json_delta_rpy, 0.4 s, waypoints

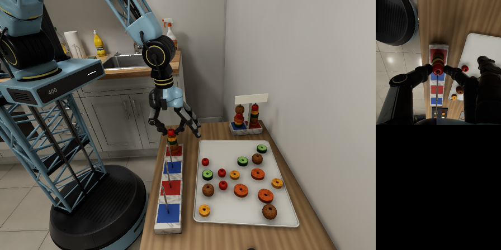R 630 3 135, -1 0 -100, 94 34 -1, 23, tips 0 -25 176, 30 99 175, 0 22 178, -30 99 175. Camera 922 -511 546, -33 76 -56, 93 35 -7

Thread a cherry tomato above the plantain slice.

{"arm": {"position": {"x": 0.4, "y": 0.4, "z": -4.3}, "grip": 0.16, "thumb": {"thumb_x": 0.0, "thumb_y": -1.0, "thumb_z": 0.0}, "index": {"index_x": 0.0, "index_y": -0.2, "index_z": 0.1}, "middle": {"middle_x": 0.0, "middle_y": 1.1, "middle_z": 0.0}, "ring": {"ring_x": 0.0, "ring_y": -0.2, "ring_z": 0.1}}}
